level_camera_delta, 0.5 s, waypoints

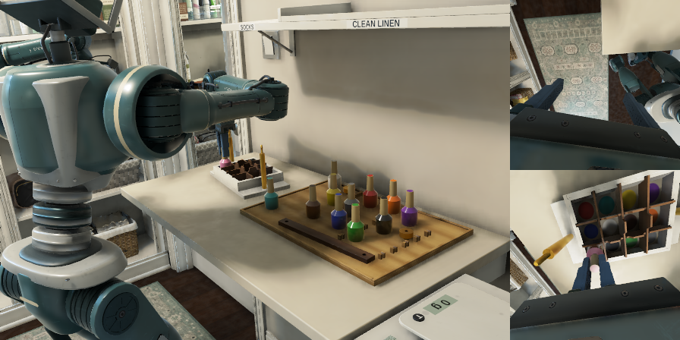R -123 398 1382, 1 100 2, 43 1 -90, 15. L -494 252 1371, 0 100 0, 30 0 -95, 110. Base. Camera 483, -2 32 95, 100 8 0

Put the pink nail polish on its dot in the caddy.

R500508500500500500485 L500500500 B500500500
